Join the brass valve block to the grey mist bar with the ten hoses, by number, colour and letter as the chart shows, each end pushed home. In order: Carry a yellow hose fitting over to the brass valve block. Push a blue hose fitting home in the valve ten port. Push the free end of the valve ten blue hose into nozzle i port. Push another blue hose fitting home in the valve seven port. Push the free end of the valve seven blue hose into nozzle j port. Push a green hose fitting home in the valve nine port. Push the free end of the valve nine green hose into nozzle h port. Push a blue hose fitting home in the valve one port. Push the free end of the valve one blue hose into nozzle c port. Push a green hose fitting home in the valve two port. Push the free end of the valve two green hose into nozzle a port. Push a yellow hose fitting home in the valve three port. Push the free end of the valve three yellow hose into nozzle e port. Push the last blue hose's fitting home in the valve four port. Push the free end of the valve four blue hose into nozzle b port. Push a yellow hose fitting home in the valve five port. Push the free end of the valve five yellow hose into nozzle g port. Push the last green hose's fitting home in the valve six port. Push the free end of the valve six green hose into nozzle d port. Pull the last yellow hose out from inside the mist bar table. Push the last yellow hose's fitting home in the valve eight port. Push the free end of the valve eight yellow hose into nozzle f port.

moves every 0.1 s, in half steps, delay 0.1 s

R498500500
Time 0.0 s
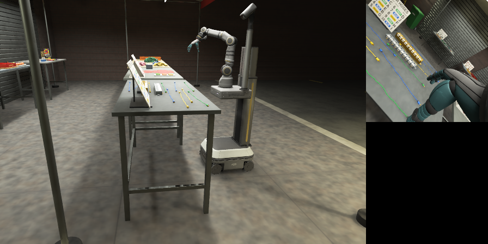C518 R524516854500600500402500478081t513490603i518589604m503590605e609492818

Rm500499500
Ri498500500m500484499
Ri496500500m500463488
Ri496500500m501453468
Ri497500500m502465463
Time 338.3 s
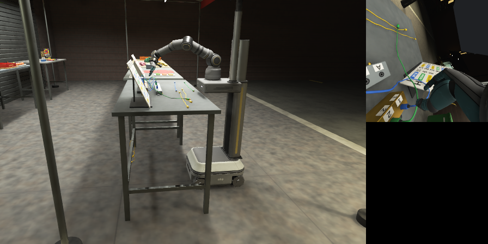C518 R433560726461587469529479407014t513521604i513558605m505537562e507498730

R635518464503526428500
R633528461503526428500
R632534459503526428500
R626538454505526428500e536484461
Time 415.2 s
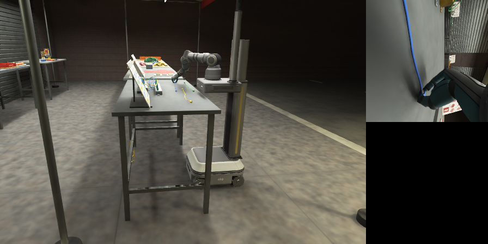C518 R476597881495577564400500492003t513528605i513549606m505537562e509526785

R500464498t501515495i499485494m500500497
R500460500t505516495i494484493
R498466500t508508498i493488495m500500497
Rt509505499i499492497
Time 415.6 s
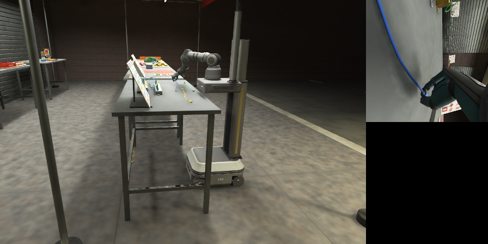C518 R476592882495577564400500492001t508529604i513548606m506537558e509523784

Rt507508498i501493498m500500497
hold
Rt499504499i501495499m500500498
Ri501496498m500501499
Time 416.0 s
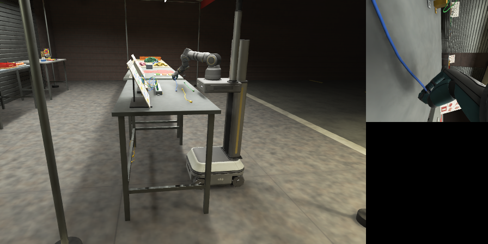C518 R476590882495577564400500492000t515533603i514543604m506537555e509522784

Rt498503499i501495498
hold
R500498498
hold
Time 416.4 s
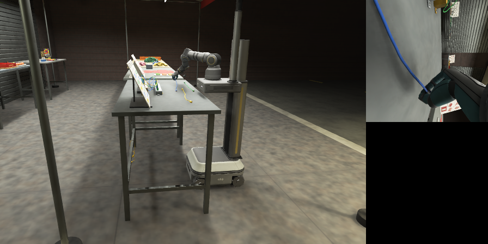C518 R476590882495577564400500492000t514533603i514542604m506538554e509522784

Rt499501501i500500501m500499509
hold
Rt499502501
Rt499504500
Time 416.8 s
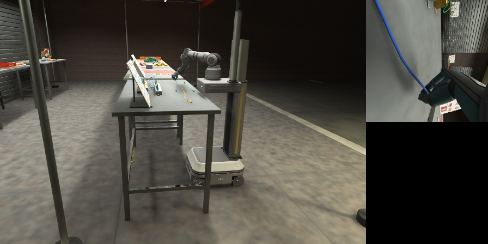C518 R476590881495577564400500492000t513533604i514544606m506536561e508522784

Rt500504498i501495498
Rt500508497i501491497m500500497
hold
Rt500502499i500498499m500500499
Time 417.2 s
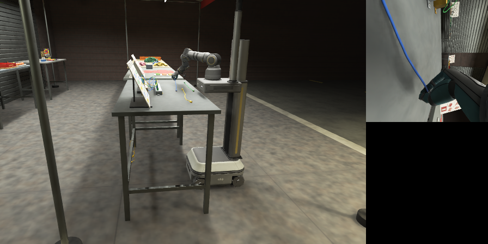C518 R476590881495577564400500492000t513534604i514543605m506537561e508522784

Rt500493500i499508500m500500501
Rt500488500i499514500m500500502
Rt500488500i499514500
Rt500492500
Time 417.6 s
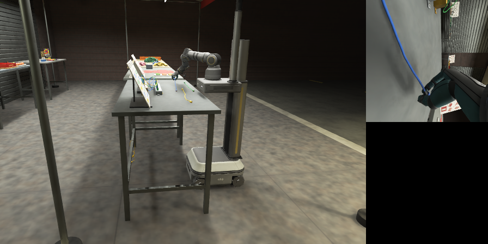C518 R476590881495577564400500492005t513527604i513551605m506537562e508522784

hold
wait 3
R498498498
R498492498
R499486496
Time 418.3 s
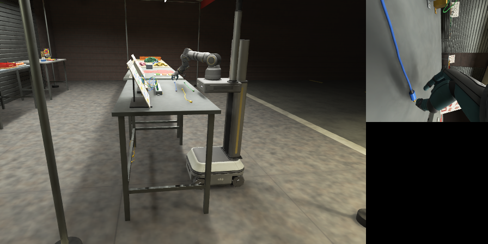C518 R476590881495577564400500492014t513521604i513558605m506537562e508522784

R501484494
R501488490e494494489
R501492492e493500491
hold
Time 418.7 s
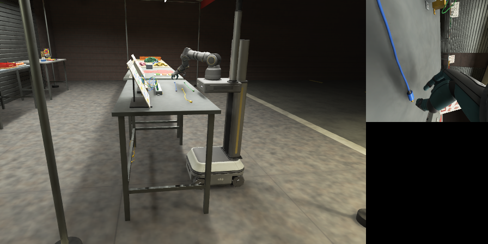C518 R476588881495577564400500492014t513521604i513558605m506537562e508520783

hold
hold
R500502500
R500510502500498500500
R501520506500496500500
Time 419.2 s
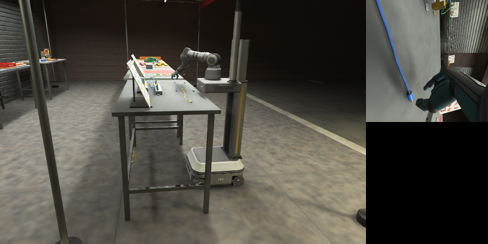C518 R476588880495577564400500492014t513521604i513558605m506537562e507521782

R500532512500492500500
R500540514500492500500
R500538514500492500500
R498534512
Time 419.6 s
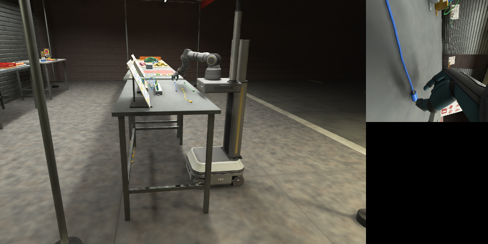C518 R476592882493577564401500489014t513521604i513558605m506537562e509524785

R499526508
R499522506
hold
hold
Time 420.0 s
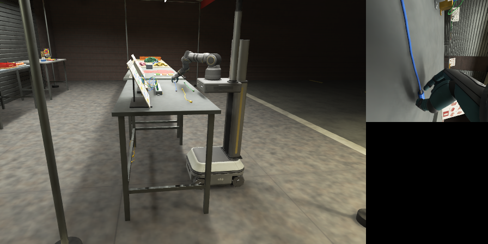C518 R476596883492577563401500487014t513521604i513558605m506537562e511527788

hold
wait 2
R498502500t500502500i500498500
Rt500504500i500496500
hold
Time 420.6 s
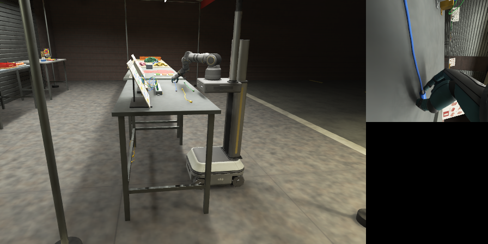C518 R476597883492577564401500487013t513521604i513557605m506537562e511528788

Rt500504500i500495500
Rt500504500i500495500
Ri501494500
R502500500t500504500i501493499
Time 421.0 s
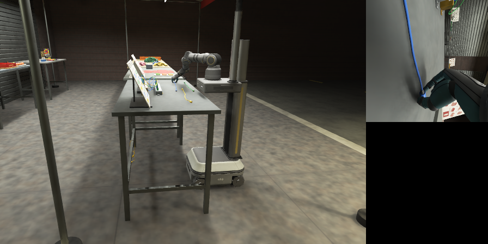C518 R476597883492577564401500487007t512526604i512554606m506537562e511528788

R502496500t500504500i501492499
R502486500t500502500
R500472500t501505498i501493498
R498460500t501511496i502489496m500500497
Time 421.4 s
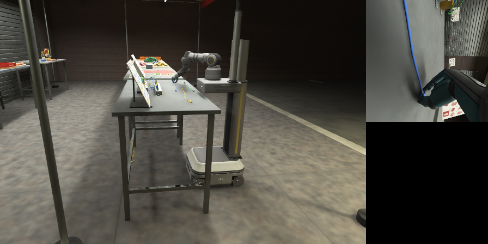C518 R476596883492577564401500487004t512527605i513550606m506537562e511528788

R498456500t501508497i501493497
R498468500i501494498
R500480500m500500497
hold
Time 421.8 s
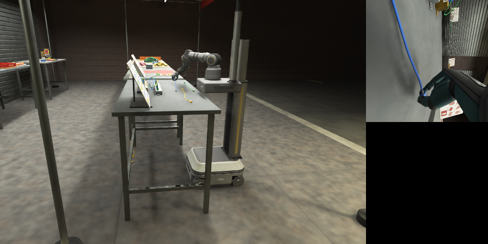C518 R476591883492577563401500487003t513528604i513550605m506537559e510524787

hold
Rm500500497
hold
R498498498i501492497
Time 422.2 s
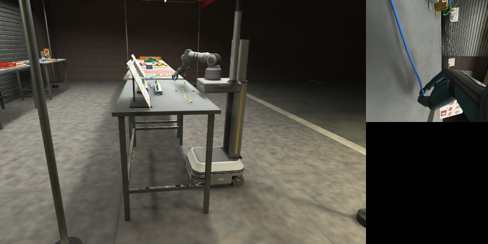C518 R476590884492577563401500487003t513528604i513550606m506537556e510524787

R497490493t501508498i502491497m500500498
R495478481498500502500m500501498
R488458446495502503500i501492497
R480440406491506505500e460430413
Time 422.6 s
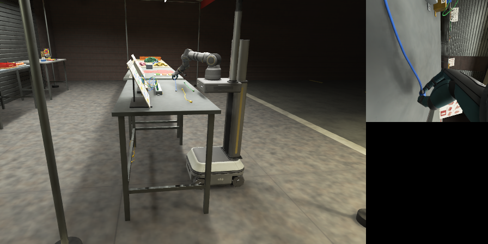C518 R476589882492577563401500487003t513528604i514550605m506538553e510523786

R473436369482512509500e458414389
R473440344472520514500t501511497i502490497
R474450334463526521500t501513496i502488496
R477458331454532525500t501515495i502486495
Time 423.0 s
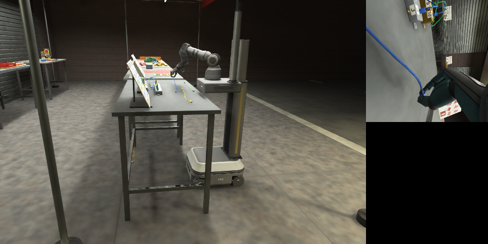C518 R472579863491582557400494494003t513528604i513550605m506538553e504511772

R477464329449534527500t502516494i503483494e525400390
R477466329445536528500t502518493i503482492e540404397
R473468330445536528500t502519493i503481492e553408403
R468468333443538530500e566410413
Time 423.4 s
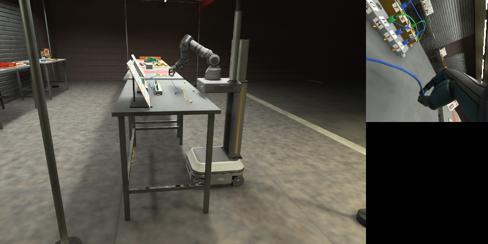C518 R469574837487592537403481515002t513529604i513549605m506538553e507496754

R460468336443538530500t503519492e574416424
R449468339443538530500
R438468345445536530500
R427468350445536530500t507517493i498481491
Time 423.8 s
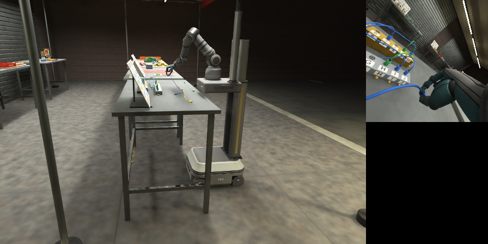C518 R463569811477596512412474540000t510531603i519549606m506538553e517483742

R416468356445536530500
R408468361445536528500
R399470368445536528500t507518493i503482492
R394470373445536530500
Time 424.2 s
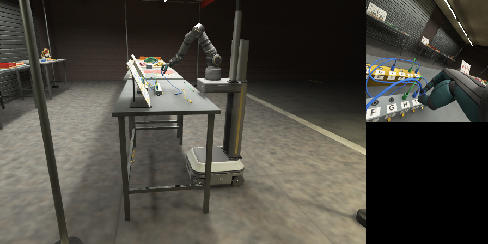C518 R452564791464593493425475561002t513529604i513549605m506538553e527476736

R389472374447538530500e494518448
R387474374447538530500t501520492i503483493e483530439
R384480371449536529500e474542427
R388492372451534527500
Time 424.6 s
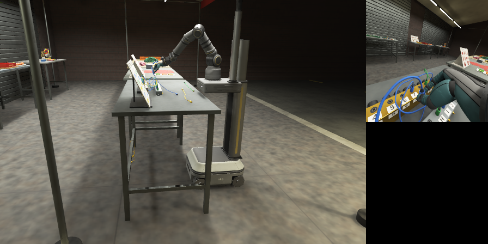C518 R433559769445580475444487582002t517529604i513549605m506538553e527477730

R402528384458528524500
R424566402467522519500t499519492i503482492
R451588434478514513500
R475588464489508508500
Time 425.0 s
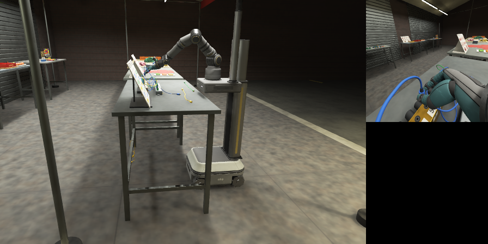C518 R418563751433567468458501591002t515529604i518549606m506538553e522487719

R490568486t503518493i496481491
R499548496t507511496i494486494
R500526500t508505499i493491497
Ri496491497
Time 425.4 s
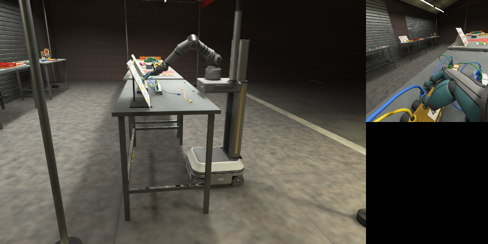C518 R416573748430564468460503592001t510530603i517549606m506538553e517497713

Rt506508498i498491497
Ri501492497
hold
hold
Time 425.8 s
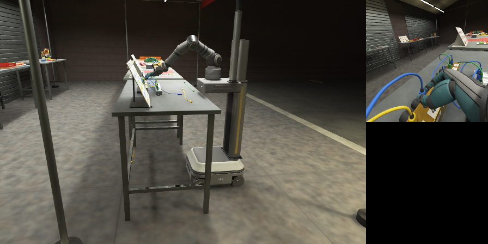C518 R416574748430564468460502592003t517528604i513550606m506538553e516498712

Rt499509497
hold
R500500502
hold
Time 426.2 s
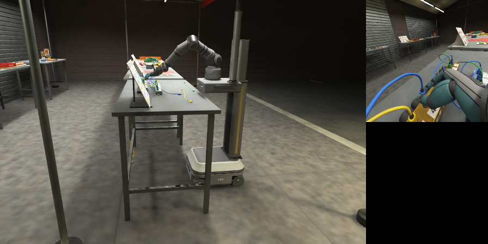C518 R416574748430564468460502592003t516529604i513550606m506538553e516498712

hold
R501502504506502501500
R501504504512502502500
R502506502520500503500t499508497
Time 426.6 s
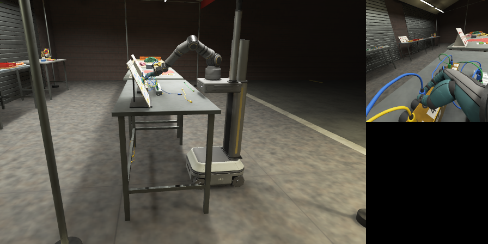C518 R416575748430564469460501592003t516529604i513550606m506538553e516498712

R502508502524500504500
R502508502522500503500
R500508500520500503500
hold
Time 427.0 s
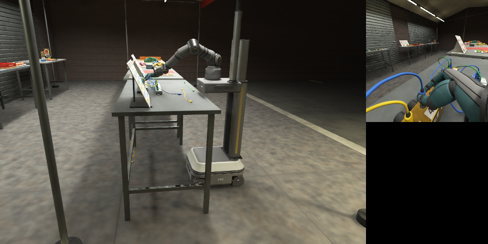C518 R416576748429566476460490591003t514528604i513550606m506538553e517505705

hold
hold
hold
hold
